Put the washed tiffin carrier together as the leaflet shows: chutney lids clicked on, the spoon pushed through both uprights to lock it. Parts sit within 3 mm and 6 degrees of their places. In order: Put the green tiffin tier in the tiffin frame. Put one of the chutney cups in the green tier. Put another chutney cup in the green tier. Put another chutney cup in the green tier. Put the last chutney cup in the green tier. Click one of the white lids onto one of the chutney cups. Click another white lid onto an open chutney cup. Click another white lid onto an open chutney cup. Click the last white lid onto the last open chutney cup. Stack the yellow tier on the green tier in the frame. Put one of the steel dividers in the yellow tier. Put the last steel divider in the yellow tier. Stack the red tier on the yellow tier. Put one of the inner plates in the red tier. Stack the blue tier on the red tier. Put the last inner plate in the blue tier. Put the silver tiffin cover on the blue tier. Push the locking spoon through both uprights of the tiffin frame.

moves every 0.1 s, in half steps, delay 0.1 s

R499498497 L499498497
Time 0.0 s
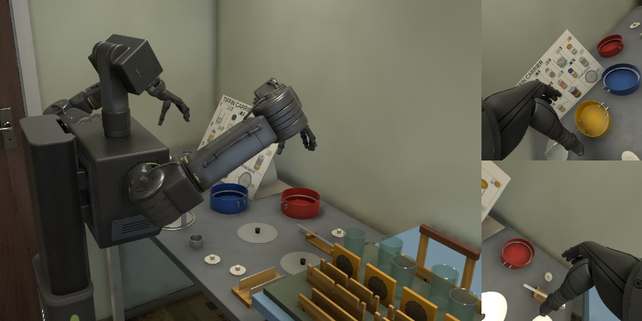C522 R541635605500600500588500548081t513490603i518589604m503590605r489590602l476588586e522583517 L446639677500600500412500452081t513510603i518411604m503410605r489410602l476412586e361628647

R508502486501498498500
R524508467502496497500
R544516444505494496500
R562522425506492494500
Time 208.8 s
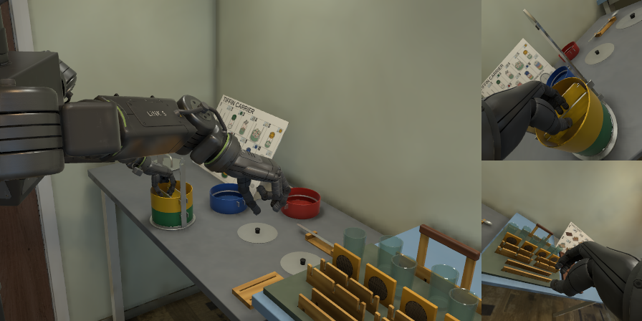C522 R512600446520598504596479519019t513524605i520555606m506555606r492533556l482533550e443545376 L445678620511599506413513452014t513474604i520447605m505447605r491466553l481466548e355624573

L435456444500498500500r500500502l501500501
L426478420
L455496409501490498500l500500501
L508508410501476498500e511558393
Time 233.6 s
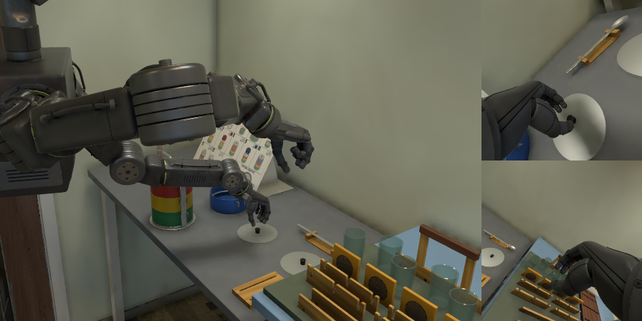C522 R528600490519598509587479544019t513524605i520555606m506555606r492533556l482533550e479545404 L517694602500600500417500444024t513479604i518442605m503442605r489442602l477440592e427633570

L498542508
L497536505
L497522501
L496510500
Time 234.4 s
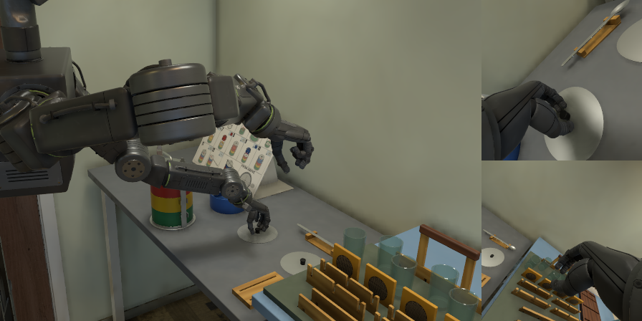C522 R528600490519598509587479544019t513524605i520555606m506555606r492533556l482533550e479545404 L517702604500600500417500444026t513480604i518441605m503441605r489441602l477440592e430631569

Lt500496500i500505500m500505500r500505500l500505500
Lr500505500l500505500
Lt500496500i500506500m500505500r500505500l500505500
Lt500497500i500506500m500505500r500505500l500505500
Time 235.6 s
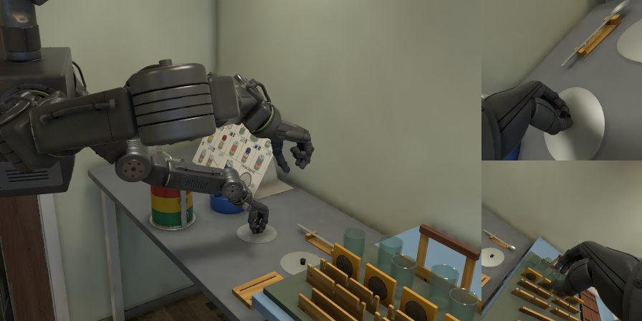C522 R528600490519598509587479544019t513524605i520555606m506555606r492533556l482533550e479545404 L517702604500600500417500444008t513473604i518453606m503452605r489457602l477456592e430631570

L496470507t501481493i499510496m501505498r500502500l500501500
L491438516t501488496i500508497m501504498
L483408534m501505498
L473392551t501487496i499509497m500506498
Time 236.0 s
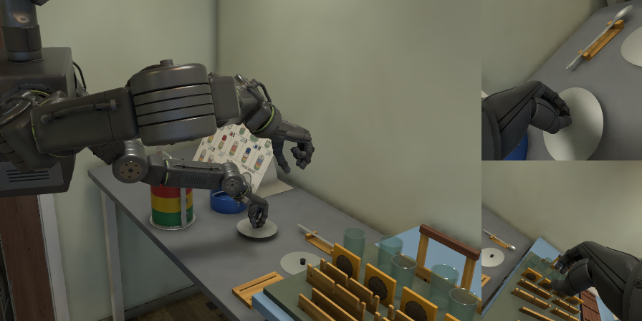C522 R528600490518598509587479544019t513524605i520555606m506555606r492533556l482533550e479545404 L517696605500600500417500444006t513471604i518452606m504452605r489459602l477457592e428632570

L461386563500502500500t501485495i498510497
L453386565t501483494i498511496m500507497
L440392560
L426398552499502502500
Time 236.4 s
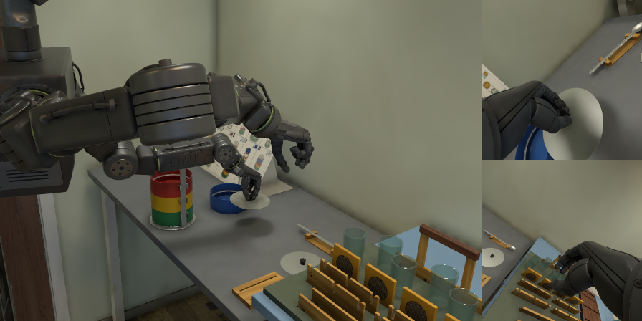C522 R528600490519598509587479544019t513524605i520555606m506555606r492533556l482533550e479545404 L510676616500600501417501444006t513471604i517452606m503452606r489459602l477457592e420633577

L413402542
L404406534500504500500
L399410531e411484557
L395412529e399460578
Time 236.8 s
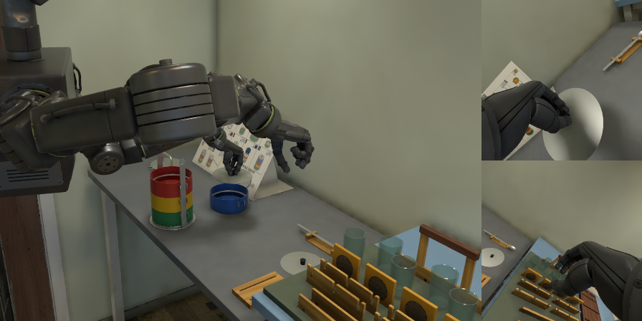C522 R528600490518598509587479544019t513524605i520555606m506555606r492533556l482533550e479545404 L495660623500600501416501445006t513471604i517453606m503452605r489459602l477457592e408633585

L394412531499502502500e390434594
L393412528e385414595
L389418524e378398587
L386428513497502501500e371392567
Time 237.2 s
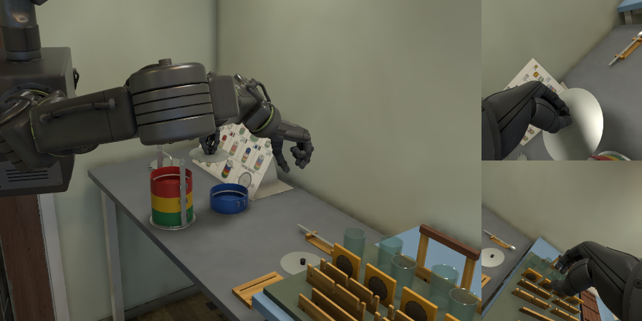C522 R528600491519598509587479544019t513524605i520555606m506555606r492533556l482533550e480545404 L477645629500600501416501446006t513471604i517453606m503452605r489459602l477457592e388624599

L382452492497504501500e369404535
L383476471e374428501
L399498462e397456482
L425508466e425482473
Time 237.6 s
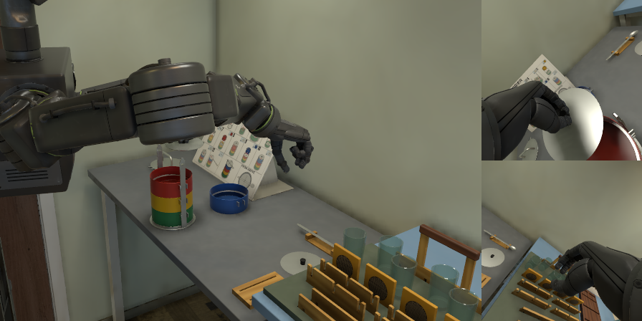C522 R528600491519598509587479544019t513524605i520555606m506555606r492533556l482533550e480545404 L457638627501600500415501447006t513471604i517453606m503452605r489459602l477457592e365609606

L457508478e460494481
L481504489
hold
hold
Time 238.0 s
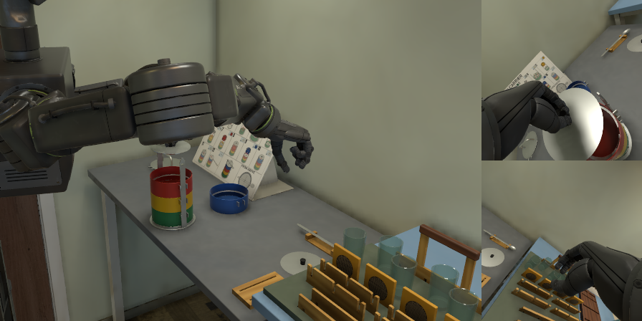C522 R528600490519598509587479544019t513524605i520555606m506555606r492533556l482533550e480545404 L450639624500600500415500448006t513471604i517453606m503452605r489459602l477457592e355607602

hold
L495522493500502496500
L492548491498502492500
L492574491495500497500
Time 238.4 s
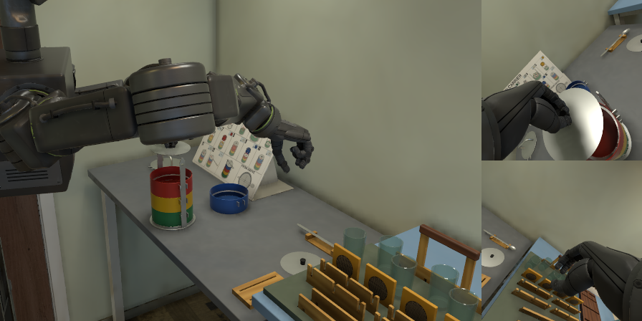C522 R528600491519598509587479544019t513524605i520555606m506555606r492533556l482533550e480545404 L449641623501600500415501448006t513471604i517453606m503452605r489459602l477457592e355607602

L494584494493500505500
L498580496492500509500
L499564497494500510500
L499544497
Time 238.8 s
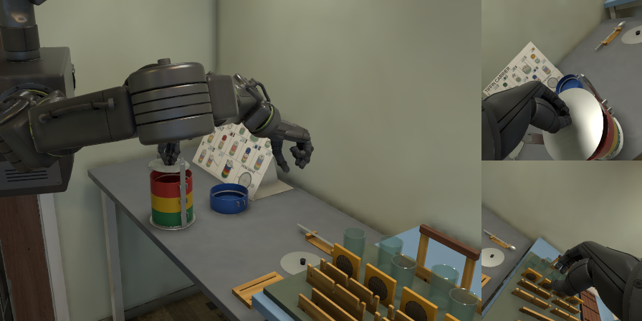C522 R528600491519598509587479544019t513524605i520555606m506555606r492533556l482533550e480545404 L449656622499600495415497448006t513471604i517453606m503452605r489459602l477457592e354611599

L499528497
L500518500
L503512502
L503512502501500498500
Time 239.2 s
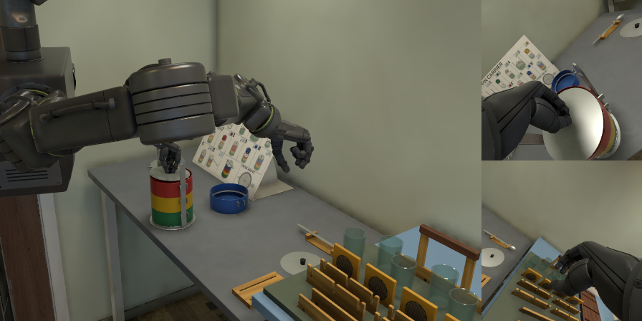C522 R528600491519598509587479544019t513524605i520555606m506555606r492533556l482533550e480545404 L449661623497600494415494448006t513471604i517453606m503452605r489459602l477457592e356612599

L502512501503500495500
L498516499505500491500
L496520500507500488500
L495522497506500490500
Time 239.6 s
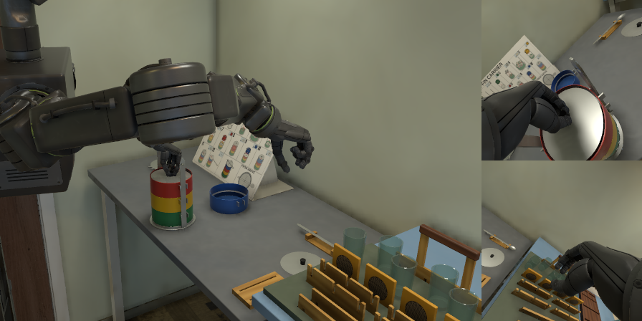C522 R528600491519598509587479544019t513524605i520555606m506555606r492533556l482533550e480545404 L450664623500600496415498448006t513471604i517453606m503452605r489459602l477457592e356614597

L495520497505500491500
L497516498
L498512499
hold
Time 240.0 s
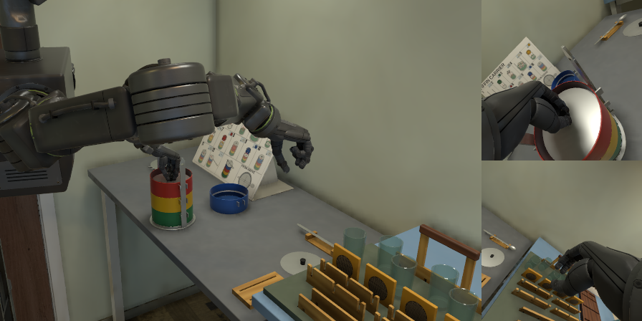C522 R528600491519598509587479544019t513524605i520555606m506555606r492533556l482533550e480545404 L449668623505600499415503448006t513471604i517453606m503452605r489459602l477457592e354617594

hold
hold
L497500498t500488496i500508497m501505498
Lt500496499i500503499m500502499
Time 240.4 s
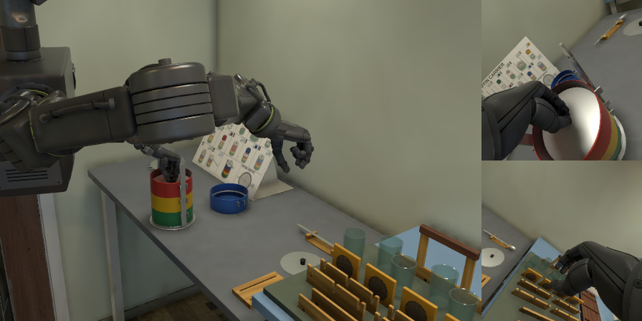C522 R528600491519598509587479544019t513524605i520555606m506555606r492533556l482533550e480545404 L449668623505600499415503448006t513471604i517453606m503452605r489459602l477457592e355617594

Lt500501500i500499500m500499500r500499500
Lt500501500i499499500m500499500r500498500l500498500
Lt500502500i499499500m500498500r500497500l500497500
Lt500503500i500498500m500497500r500497500l500496500
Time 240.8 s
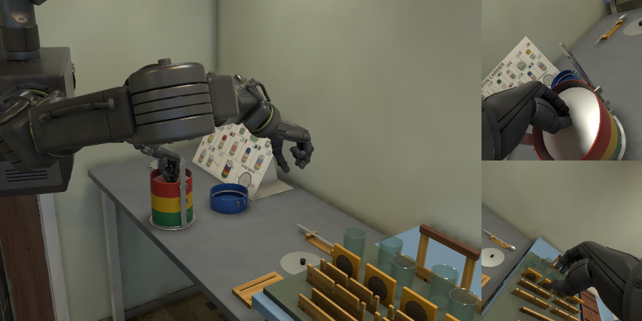C522 R528600490519598509587479544019t513524605i520555606m506555606r492533556l482533550e480545404 L449668623505600499415503448009t513472604i517450606m503451606r489458602l477456592e354617593

Lt500506500i500493499m500493500r500493500l499493500
Lt500510500i500489499m500490500r500486500l500488500
Lt500510500i500491499m500493500r500488500
Lt499509500i500497500m500497500l500492500
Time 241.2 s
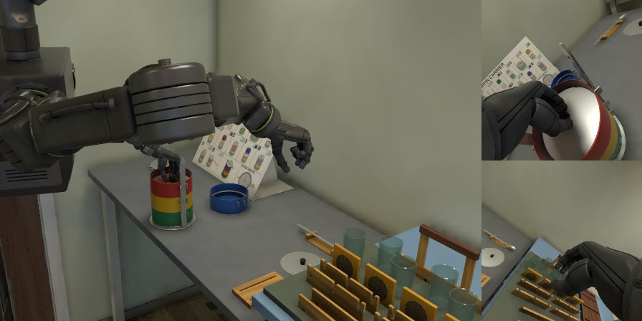C522 R528600490519598509587479544019t513524605i520555606m506555606r492533556l482533550e480545404 L449669623505600499415503448022t513477604i517443605m503443605r489448602l477446592e354617594

R502502497 L498496499t499507500r500496500l500496500
R517516487 L499476497t499501501
R538532474 L494456494t500494500m501502500r500499500
R562552460 L476444482t501486498i500504499m501503499
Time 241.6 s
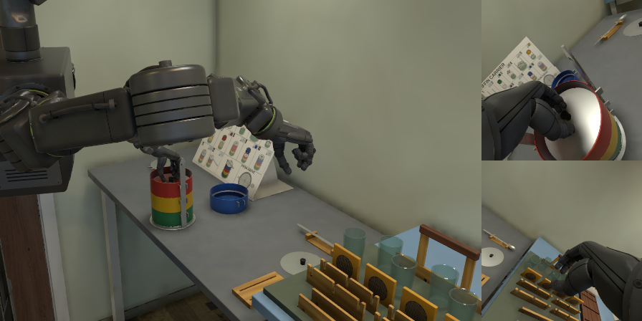C522 R530602490519598509587479544019t513524605i520555606m506555606r492533556l482533550e480546404 L449666623505600499415503448030t512484604i517442605m503442605r489442602l477441592e354617594

R579566451 L456448465t500497500i501501500m500501500
R586572448 L434464450m500499500
R583570449e514534508 L426482444
R566558457 L432494449i500499500m500499500
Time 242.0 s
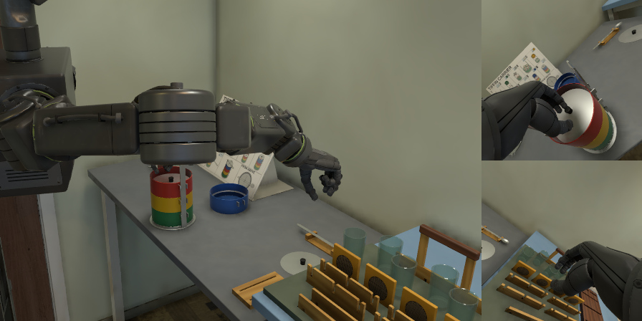C522 R544613482518598509587480544019t513524605i520555606m506555606r492533556l482533550e481552403 L441659617505600499415504448023t512478604i518443605m503443605r489442602l477441592e347613591

R549542468 L449500464
R527522481 L470500480
R511510493
L495500497
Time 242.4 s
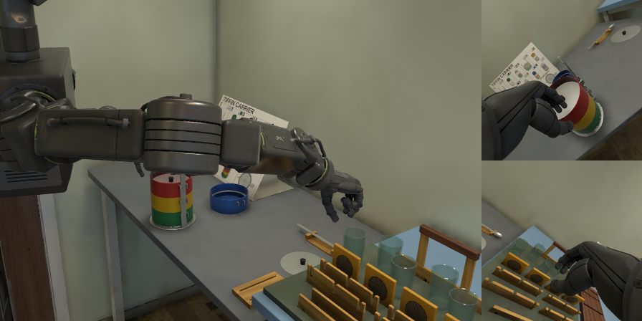C522 R552620477518598509587480544019t513524605i520555606m506555606r492533556l482533550e483556404 L433658611505600499415504448024t512479604i518442605m503442605r489442602l477441592e338611582

hold
R498498499
L498494499
L498468499
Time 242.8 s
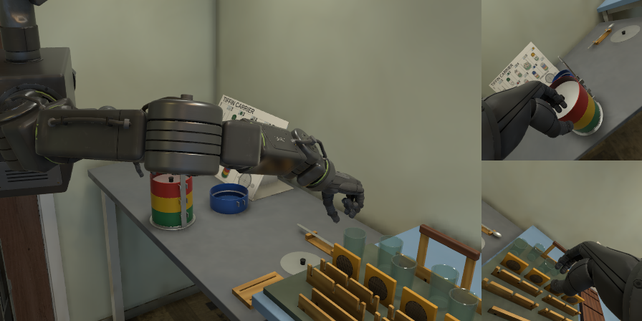C522 R552620477519598509587479544019t513524605i520555606m506555606r492533556l482533550e483556404 L433658611505600499415503448024t512479604i518442605m503442605r489442602l477441592e338611582

L498436499e499490509
L498402499e503492511
L498386499
L499396497
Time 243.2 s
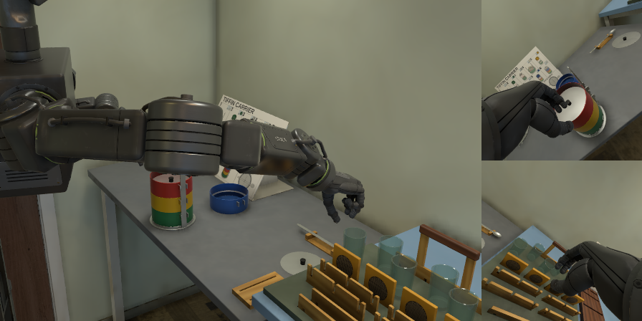C522 R552620477519598509587479544019t513524605i520555606m506555606r492533556l482533550e483556405 L433647611505600499415504448024t512479604i518442605m503442605r489442602l477441592e338610583

L499420497
L498454499
L498478499
hold
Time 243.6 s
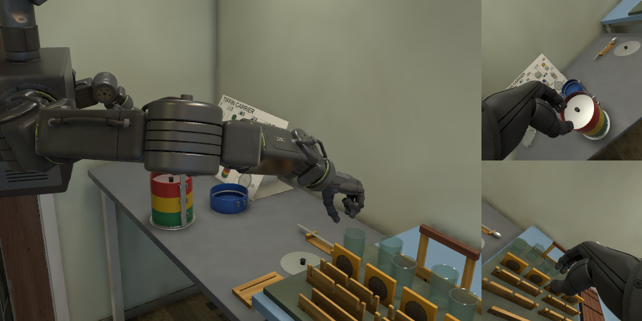C522 R552620477519598509587479544019t513524605i520555606m506555606r492533556l482533550e483556405 L433634611505600499415503448024t512479604i518442605m503442605r489442602l477441592e339607587

hold
hold
hold
L503500495498500499500
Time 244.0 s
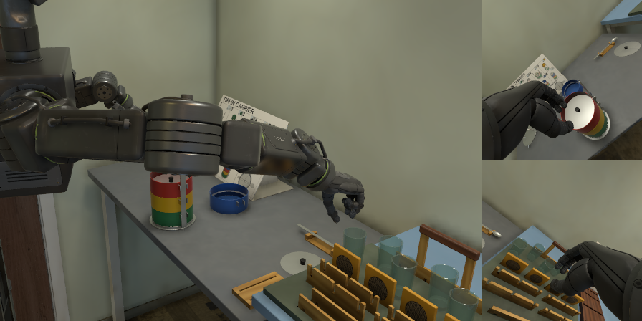C522 R552620477519598509587479544019t513524605i520555606m506555606r492533556l482533550e483556404 L433634611505600499415503448024t512479604i518442605m503442605r489442602l477441592e339607587

L513502489496502495500
L526504478492502493500e519518507
L540504470488504489500e530528508
L555504458485506487500e541536510
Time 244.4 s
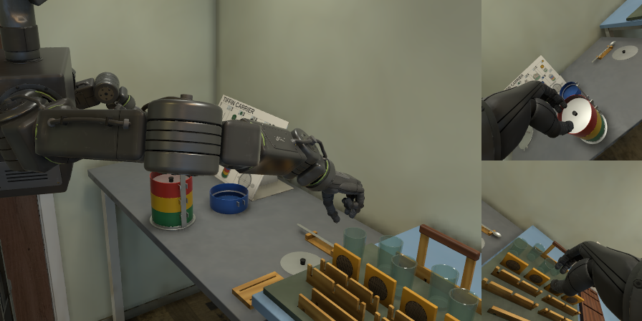C522 R552620477519598509587479544019t513524605i520555606m506555606r492533556l482533550e483556405 L437634609507600496414504449024t512479604i518442605m503442605r489442602l477441592e340608588

L567502449482510483500e549540512
L578498437479512481500e559544513
L588492424477514480500e571546518
L597484413475516479500e583546520
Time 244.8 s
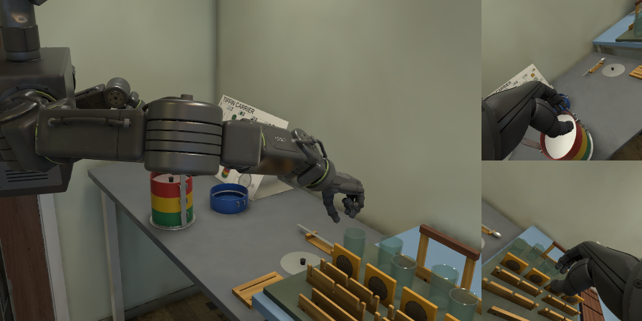C522 R552620477519598509587479544019t513524605i520555606m506555606r492533556l482533550e483556405 L449635599516597484412507453024t512479604i518442605m503442605r489442602l477441592e348615590

L602476400474520478500e594544522
L605466390474524478500
L603456382476528477500
L598448374480530479500e619520525
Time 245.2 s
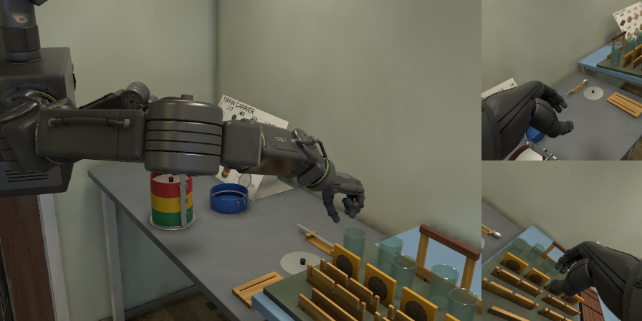C522 R552620477519598509587479544019t513524605i520555606m506555606r492533556l482533550e483556404 L468630581524591467408511463024t512479604i518442605m503442605r489442602l477441592e364623594

L589442367481532482500e626508526
L579440363484534484500e631492530
L566440362489536487500e631478530
L553442369494534490500e628462530
